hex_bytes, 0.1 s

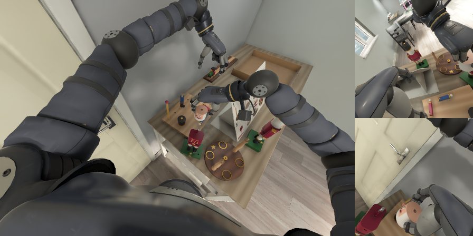R 100 390 298, -13 99 11, -92 -16 36, 41, tips 15 18 124, 24 73 125, 7 74 125, -10 42 56, -22 41 51. L 146 318 478, -4 100 -5, -89 -1 46, 79, tips 15 0 124, 24 -94 125, 6 -94 125, -10 -41 66, -22 -39 60. Base. Head 17 56. Camera 695, 0 83 56, 100 0 0

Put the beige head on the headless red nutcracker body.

8847FE7A07EC836727BA28008008008008008008008008008008008008008008008008008008008008002EE800800800800800800800800800800800800800800800800800800800800
